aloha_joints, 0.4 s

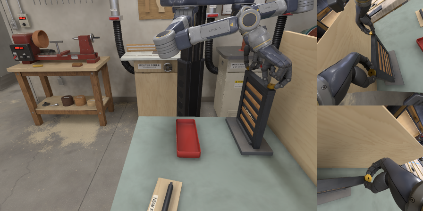R joints 46 77 -74 89 66 -70 17, 580 -176 316, 0 0 -100, 92 40 0, 19, tips 16 28 124, 24 62 126, 7 62 125, -9 40 58, -21 40 53. L joints 7 101 -95 112 61 -84 98, 392 -57 314, 0 0 -100, -98 19 0, 19, tips 14 -29 124, 24 -62 126, 6 -63 125, -10 -41 58, -21 -41 52. Torso joints 691. Base. Camera 944 -838 578, -78 42 -47, 48 87 -3
[0.119, 1.766, -1.663, 1.947, 1.069, -1.469, 1.703, 0.20, 0.014, -0.029, 0.124, 0.024, -0.062, 0.126, 0.006, -0.063, 0.125, -0.010, -0.041, 0.058, -0.021, -0.041, 0.052, 0.802, 1.350, -1.295, 1.559, 1.153, -1.214, 0.294, 0.20, 0.016, 0.028, 0.124, 0.024, 0.062, 0.126, 0.007, 0.062, 0.125, -0.009, 0.040, 0.058, -0.021, 0.040, 0.053, 0.691, 0.000, 0.000, 0.000]

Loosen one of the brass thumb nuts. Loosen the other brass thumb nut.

[-0.165, 1.815, -1.759, 1.678, 1.330, -1.810, 2.305, 0.04, 0.017, -0.049, 0.117, 0.022, -0.051, 0.122, 0.006, -0.055, 0.122, -0.010, -0.042, 0.056, -0.021, -0.041, 0.051, 0.729, 1.345, -1.197, 1.237, 1.633, -1.332, -0.699, 0.05, 0.016, 0.048, 0.118, 0.022, 0.051, 0.122, 0.006, 0.053, 0.121, -0.010, 0.041, 0.057, -0.021, 0.041, 0.052, 0.692, 0.000, 0.000, 0.000]
